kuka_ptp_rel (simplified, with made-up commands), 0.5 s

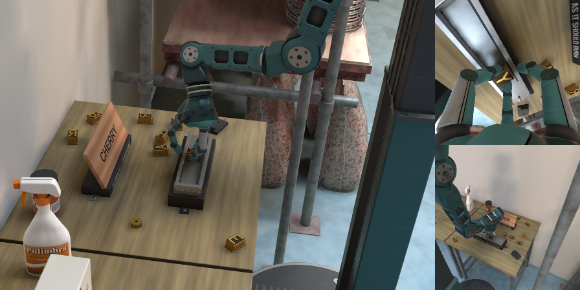R joints 11 5 77 30 -103 47, 385 0 819, 12 0 -99, 52 -85 7, 32, tips 0 -21 153, 24 14 153, -20 12 154. Torso joints 825. Camera 227 1406 1791, 5 -83 -56, -99 -11 6

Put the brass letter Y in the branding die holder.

PTP_REL {A1 0.02, A2 0.03, A3 -0.05, A4 0.00, A5 0.00, A6 -0.02}
GRIP(38.8)
SET_thumb({thumb_x 0.0, thumb_y -5.4, thumb_z -0.6})
SET_index({index_x 2.6, index_y 1.5, index_z 0.1})
SET_middle({middle_x -4.8, middle_y 3.1, middle_z -0.4})
